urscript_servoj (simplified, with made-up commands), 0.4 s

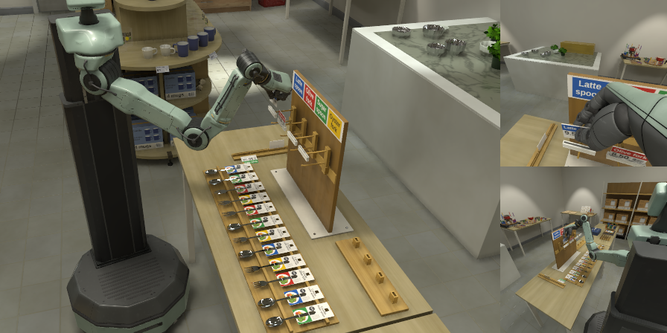R joints -50 57 96 45 -115 19, 334 582 406, -50 16 -85, 26 97 3, 0, tips 19 48 148, 31 62 150, 7 65 150, -14 52 67. Torso joints 571. Base. Camera 1784 -286 1201, -74 39 -55, 46 89 2
servoj([-0.8759, 1.0005, 1.6821, 0.7804, -2.0030, 0.3381])
rq_move(255)
set_thumb([0.019, 0.048, 0.148])
set_index([0.031, 0.062, 0.150])
set_middle([0.007, 0.065, 0.150])
set_ring([-0.014, 0.052, 0.067])
set_torso([0.571])
set_base([0.000, 0.000, 0.0000])

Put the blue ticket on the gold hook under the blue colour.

servoj([-0.8792, 0.9439, 1.7521, 0.7422, -1.9786, 0.3322])
set_thumb([0.021, 0.066, 0.141])
set_index([0.028, 0.051, 0.145])
set_middle([0.007, 0.056, 0.145])
set_base([0.000, 0.000, -0.0001])
